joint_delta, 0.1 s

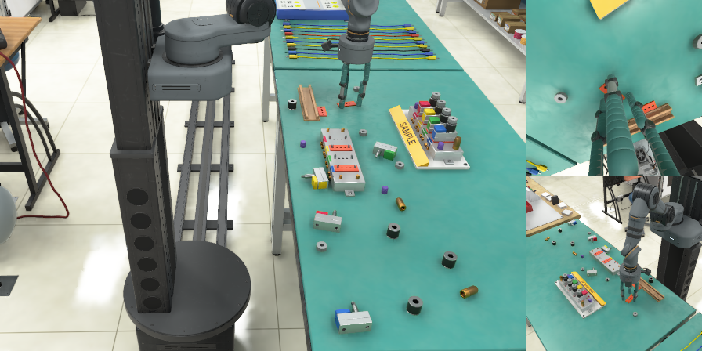R joints -21 2 42 119 -6 22 0, 515 160 18, 0 0 -100, 23 -97 0, 50. Torso joints 807. Base. Camera 156 -1263 759, 6 81 -58, 100 -5 3

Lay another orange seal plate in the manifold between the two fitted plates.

R500500507500502492502500 B500500500
